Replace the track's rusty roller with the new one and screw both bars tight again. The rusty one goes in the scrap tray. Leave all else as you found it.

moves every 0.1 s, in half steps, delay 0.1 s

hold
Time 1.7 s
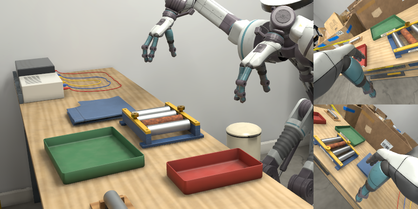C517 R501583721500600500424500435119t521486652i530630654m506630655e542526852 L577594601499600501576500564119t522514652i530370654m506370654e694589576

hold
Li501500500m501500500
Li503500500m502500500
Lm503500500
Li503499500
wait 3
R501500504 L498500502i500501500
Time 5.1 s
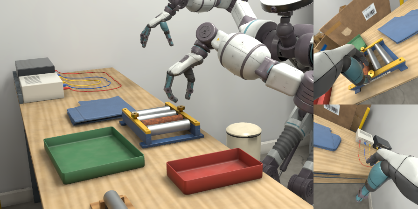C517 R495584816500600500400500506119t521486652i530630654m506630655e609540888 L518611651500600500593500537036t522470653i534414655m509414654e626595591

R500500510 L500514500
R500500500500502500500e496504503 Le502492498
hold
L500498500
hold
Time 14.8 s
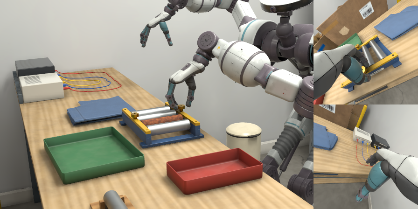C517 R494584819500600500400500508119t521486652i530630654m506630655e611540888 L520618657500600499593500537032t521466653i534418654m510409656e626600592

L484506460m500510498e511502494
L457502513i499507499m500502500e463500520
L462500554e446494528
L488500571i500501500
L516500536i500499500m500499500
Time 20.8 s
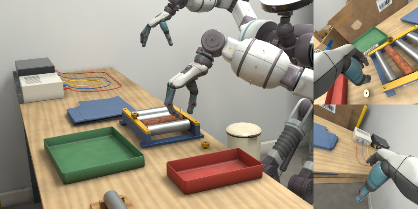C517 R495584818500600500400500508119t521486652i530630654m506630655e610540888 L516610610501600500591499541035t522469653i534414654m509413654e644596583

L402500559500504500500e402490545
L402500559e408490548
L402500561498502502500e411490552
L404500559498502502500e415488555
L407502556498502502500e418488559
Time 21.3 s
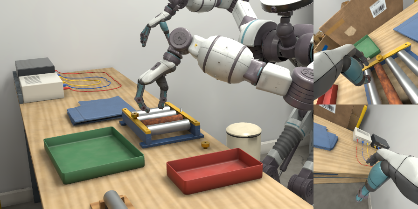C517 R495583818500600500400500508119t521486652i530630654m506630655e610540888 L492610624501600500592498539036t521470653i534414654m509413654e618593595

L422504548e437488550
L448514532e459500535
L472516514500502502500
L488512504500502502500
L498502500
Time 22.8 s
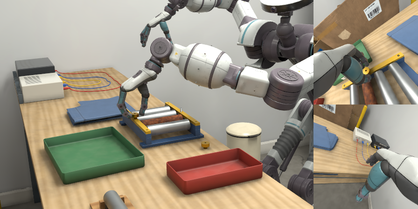C517 R495584818500600500400500508119t521486652i530630654m506630655e611540888 L475619636500600500593500537032t521468653i534416654m509416654e604595607

L520498469t500496499m500501500
L509500468t501490498i499506499m500505499
L483500494t501483495i498510497m500508497e491490507
L459500535t502482495i499510497m500509497e462486532
L467500566t499509502i501497501m500498501e461492534
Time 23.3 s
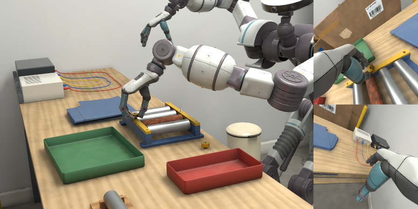C517 R495583818500600500400500508119t521486652i530630654m506630655e611540888 L475619632500600500593500538015t520457651i533422653m509421652e607596605

L491500574t506510503e475500522
L518500542t510507503e507506495
L542500486t506502501m500500501e538508468
L535500438t501499500m500503500e539506466
L513502423m499511498e521500481
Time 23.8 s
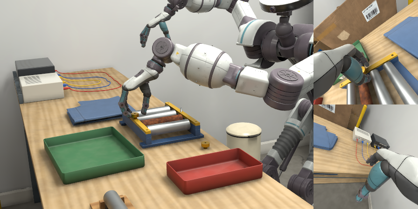C517 R494584819500600500400500508119t521486652i530630654m506630655e611540889 L477619639499600499593501537036t522468654i534417655m510407657e604596606

L478502465i498505499m500510497e491494507
L457500521i498507499m500502499
L465500564i499502500m500499500
L494498570
L529500528t503495499i500499500
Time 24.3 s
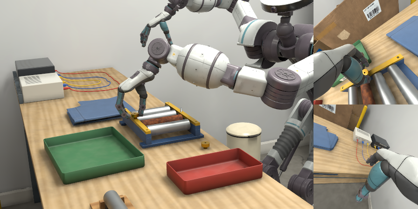C517 R494584818500600500400500508119t521486652i530630654m506630655e610540888 L472619639500600500593500537030t520469654i533418655m509418654e602595609

L548498472t501498500e541504463
L534500432e543500463
L509504426m499512497
L479504467i498506499m500510497
L459500520i499507499m500502500
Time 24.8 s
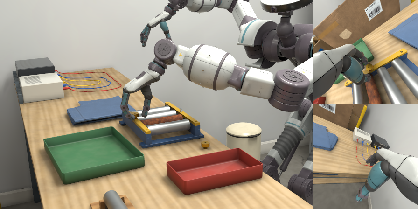C517 R495583818500600500400500508119t521486652i530630654m506630655e611540889 L477619631500600500593500537029t521466653i534415655m509418654e607596604

L467498564i500502500
L494500570m500498501
L527500528i500499500e512502488
L546500473e539502464
L536498432e541502463
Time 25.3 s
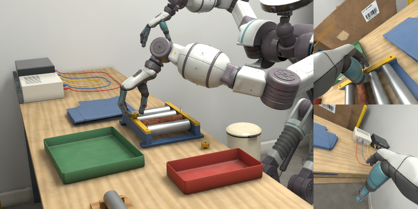C517 R494584819500600500400500508119t521486652i530630654m506630655e611540888 L475619642499600500593501537031t521466654i533418655m510411656e602596609

L511502426m498511497e523502480
L479504467m499510497e491494507
L457502521i499507499m500502499
L467498562i500502500
L494498570
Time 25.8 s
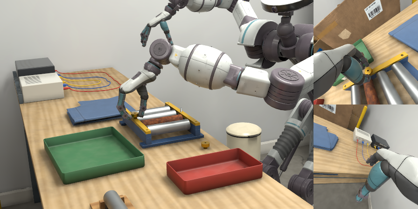C517 R495583818500600500400500508119t521486652i530630654m506630655e610540888 L473619635500600500593500537031t518470654i534418654m509419654e604595607

L527500528i500499500m500499500
L546500473
L536500432e545500461
L511504426m498511498
L478502465i498506499m499510498
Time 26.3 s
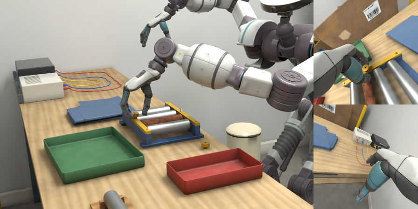C517 R495584818500600500400500508119t521486652i530630654m506630655e611540889 L477619635499600500593501537033t521466654i535411656m509414655e606596605

L457500521i499507499m500502500
L467500562i500502500
L494500570m500498500
L527500528i500499500m500499500e514502488
L546500473e541504463
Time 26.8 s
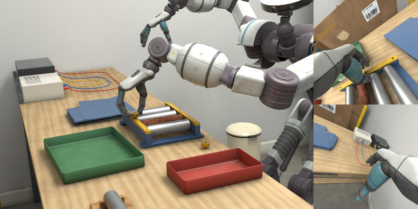C517 R494584818500600500400500508119t521486652i530630654m506630655e610540888 L473619643500600500593500537028t521467654i534418655m509418654e601596610

L536500432e543504463
L511504426m499511498e521500481
L478502465i498506499m499510497e489494508
L456502519i498507499m500502500e462492532
L467498562i500502500e461494534
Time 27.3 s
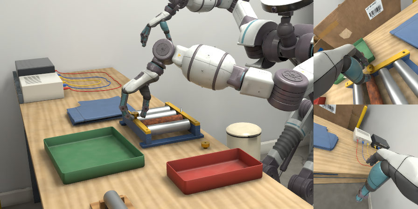C517 R495583817500600500400500508119t521486652i530630654m506630655e610540888 L475619632500600501593500537027t521466653i534417655m509419654e606595605

L492498570m500498501e481498519
L518500528i500499500m500499500
L533500477
L518502459
L497502468m499507498
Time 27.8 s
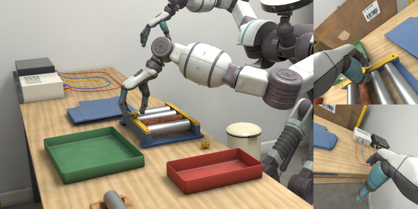C517 R495584818500600500400500508119t521486652i530630654m506630655e611540889 L475619639499600500593501537031t521466654i533418654m510411656e604595607

L490500485m499507498
Lm500503499
Lm501500500
Lm500499500
hold
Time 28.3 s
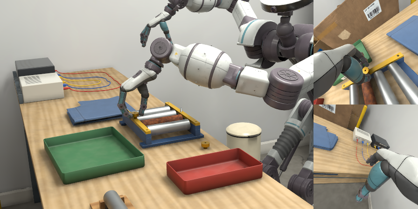C517 R495584818500600500400500508119t521486652i530630654m506630655e611540888 L474619636500600500593500537027t521466653i533417655m509419654e604595607

hold
L509502493
L518502483
L520500469
L511500468
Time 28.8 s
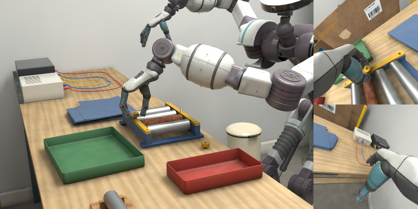C517 R495584818500600500400500508119t521486652i530630654m506630655e611540888 L476619634500600500593500537029t521466653i534415655m509418654e606596606

L483500494i500504500
L458500533e462486532
L465500566i500501500e464486532
L495500572
L527502530
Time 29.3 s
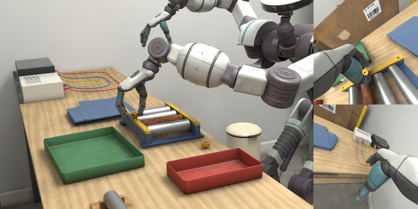C517 R495584818500600500400500508119t521486652i530630654m506630655e610540888 L472619639500600500593500537030t520469654i534418655m509418654e602594608

L546500473i500499500
L534500432m500502500
L511504426m499511498
L479504467i498506499m500510498
L457500521i499507499m500502500e466486529
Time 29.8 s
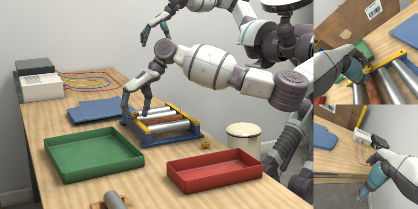C517 R495583818500600500400500508119t521486652i530630654m506630655e611540888 L477619631499600500593500537029t521466653i534415655m509418655e607596604

L467500564i500502500m500499500
L494498570
L527500528i500499500
L546500473
L536500432
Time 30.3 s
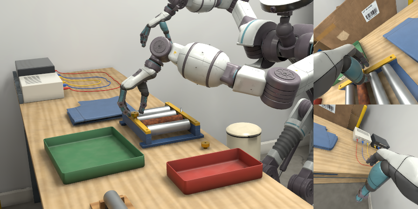C517 R494584819500600500400500508119t521486652i530630654m506630655e611540888 L475619642499600500593501537031t521466654i534418655m510411656e602595609

L511502426m499511498
L479504467i498506499m499510498e489492508
L457502521i498507499m500502500e464486530
L467500562i500502500e461490534
L494498570m500498500e481498519
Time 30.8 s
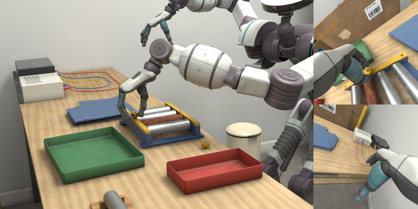C517 R495583818500600500400500508119t521486652i530630654m506630655e611540888 L473619635500600500593500537031t518470654i533418655m509419655e604595607

L527500528e513506490
L546500473i500499500e537510466
L534500432e541506463
L511504426m499511498e525500478
L479502469i498506499m500509498
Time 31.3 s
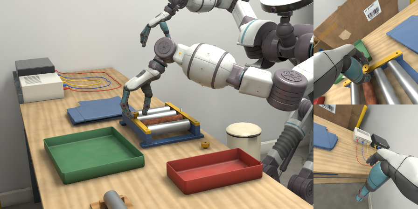C517 R495583818500600500400500508119t521486652i530630654m506630655e611540888 L477618634499600500593501537033t521466654i535411656m509415655e606596605

L457500523i499507499m500502500
L465498564i500502500m500499500
L492500568
L520500525i500499500
L533500475e530502473
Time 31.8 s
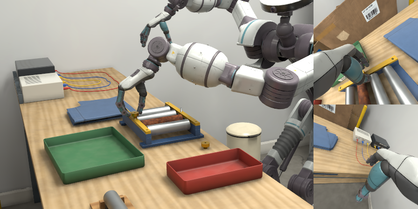C517 R494584818500600500400500508119t521486652i530630654m506630655e611540888 L472619643500600500593500537028t521467654i534418655m509418654e601595610

L518498459e523496478
L497500470t500497500i500503500m500504499
L488500490t500494500i500502500
Li500501500
Lt500499500i500502500m500501500
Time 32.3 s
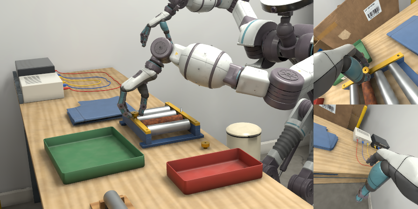C517 R495584818500600500400500508119t521486652i530630654m506630655e611540888 L474619636500600500593500537025t521463654i534419655m509415655e604595607

L501500496t501493498i500505499m499505499
Lt501485495i499509497m499509497
Lt502479493i499510497m499510496
L498494500
L498488498i498510497
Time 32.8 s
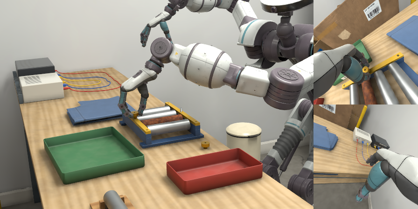C517 R495583818500600500400500508119t521486652i530630654m506630655e611540888 L474619636500600500593500537019t522460653i534422654m508420653e604595607

Lm500507498
hold
hold
L500484498
L500470498
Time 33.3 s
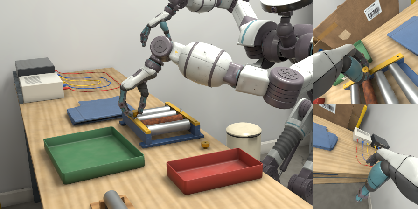C517 R495583818500600500400500508119t521486652i530630654m506630655e611540888 L474617636500600500593500537018t522460653i534422654m508420654e604594607

L506462489
L516470475500498500500t501484495i499509497m500506497
L532480447500494500500t501488496i499507498m500504498e534490471
L545492422500494500500t501486496i499508498m500505498e552498458
L555498409500494500500t502483495i498509497m500507498e562504452
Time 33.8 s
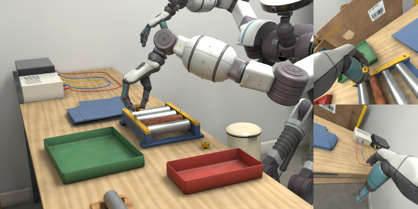C517 R495584818500600500400500508119t521486652i530630654m506630655e611540888 L479610628500600500592500540019t521460653i534422654m508420654e607591604

L557502408502494500500t502481494i498511497m500508497e564506454
L557500406502492500500
L557498406500492500500
L557502406500492498500
L555506409500492498500e560504469
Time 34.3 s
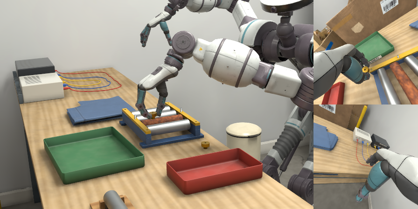C517 R495584818500600500400500508119t521486652i530630654m506630655e611540888 L494610603499600500589501546018t521460652i534422655m509420654e624593592

L554520413500492500500e560508471
L549540422500494500500e559520475
L532570447e544538485
L515592476e529544494
L503588493
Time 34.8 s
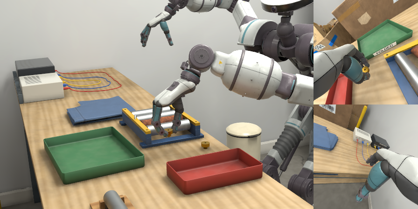C517 R495583818500600500400500508119t521486652i530630654m506630655e611540888 L506621584499600501587500550018t521460652i534422655m509420654e639598586

L500568498t502484495i498509497m500506498
L500546502t502483495i498510497m500507498
L500530502t502489497i499507498m500504499
L500516500t501496499i500502499m500502499
L500506500t500501500i500499500m500500499
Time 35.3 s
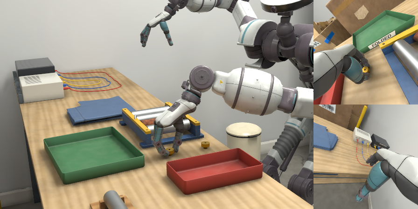C517 R495583818500600500400500508119t521486652i530630654m506630655e611540888 L506636584500600500587500550019t521460653i534422655m509420654e641606586

Lm500499500
Li500499500m500499500
Lt500500499i500499500m500499500
Lt500502500i500497500m500497500
Lt500508500i500492500m500492500
Lt500510501i499492500m500491501
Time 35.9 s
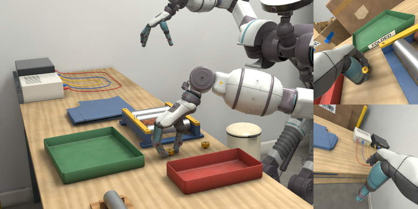C517 R495583818500600500400500508119t521486652i530630654m506630655e611540888 L506636584500600500587500550024t521463652i534420655m509418654e642606586

Lt500507501i499495500m500495501
Lm500500501
L500490500m500503500
L500474500
L500450500
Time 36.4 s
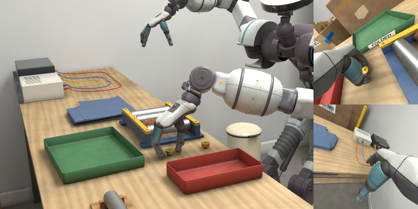C517 R495583818500600500400500508119t521486652i530630654m506630655e611540888 L506636584500600500587500550039t521472653i533412655m509411655e641606586

L500430500e489458496
L500418500
L500416500
L498428500
L500448498
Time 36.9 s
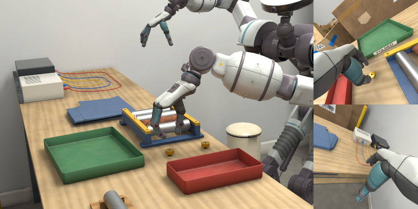C517 R495583818500600500400500508119t521486652i530630654m506630655e611540888 L506617584499600500587500550038t521472654i533412655m509413654e639597585

L500470498
hold
hold
hold
Lt500501500i500498501m500501500
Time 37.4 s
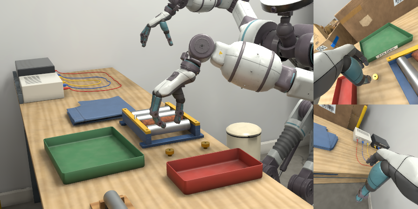C517 R495583818500600500400500508119t521486652i530630654m506630655e611540888 L506610584500600500587500550038t521472654i533412655m509413654e637594585

Lt500510502i498488503m499509495
Lt500525502i495473502m498523474
Lt501533500i494466499m499531452
Lt501532496i491471495m501521450
Li493484496m501507470
Lm501502489
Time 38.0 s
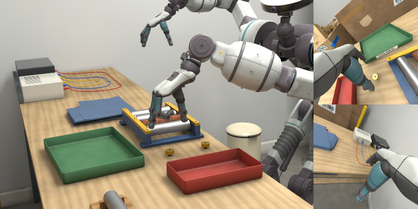C517 R495583818500600500400500508119t521486652i530630654m506630655e611540888 L506610584500600500587500550067t521499655i528380656m507442617e637594585

Lt500504499m501501494
hold
L500500502t500493502i499507502m500500496
L492498515t500489502i499511502
L480498531500502500500t500487501i499513501
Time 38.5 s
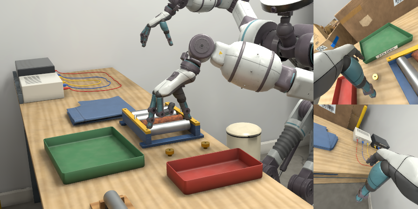C517 R495583818500600500400500508119t521486652i530630654m506630655e611540888 L506610584500600500587500550085t521514652i522371653m509446594e637594585

L469500547500504500500t500488500i500512500e472492512
L464502556500504500500t500490500i500510500
L463500560500504500500t500490500i500510500
L463500560500504500500t500491499i500511495
L463500560500504500500t500490494i501511489
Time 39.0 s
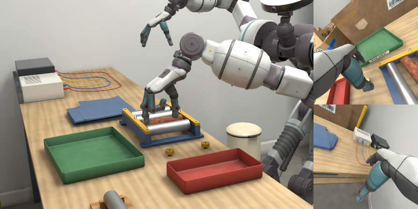C517 R495583818500600500400500508119t521486652i530630654m506630655e611540888 L498610596500600500588500547055t522494653i521392655m508446593e630593589

L465500560500506500500t501489487i502510484
L465500560500506500500t502490483i503509486e461492522
L463500560500504500500t502493486i502509491
L463500560500504500500t501493492i502509497
L463500560500506500500t500492497i500502499
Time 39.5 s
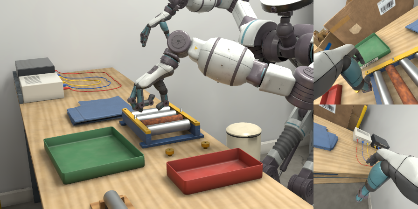C517 R495583818500600500400500508119t521486652i530630654m506630655e610540888 L488610612500600500590500543030t524478637i524409636m508446593e619592595

L463500560t500491499i500503500
L463500560498504502500t500503502i500502499e462492528
L465502560498506502500t500502501i501506498m500500497e464492528
L466504558500506500500t500500499i500502500m500500499e464496530
L472518545t500494498m500500501
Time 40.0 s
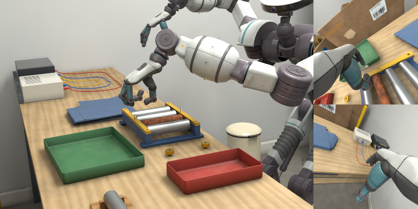C517 R495583818500600500400500508119t521486652i530630654m506630655e611540888 L478610628500600500592500539022t524473635i526416635m508446593e608591603

L482530529500502500500t501494497i501503499m500501500
L492536513t500499499i500499500m500500501
L498534502i500501500
L500524500t500500501i499498501
hold
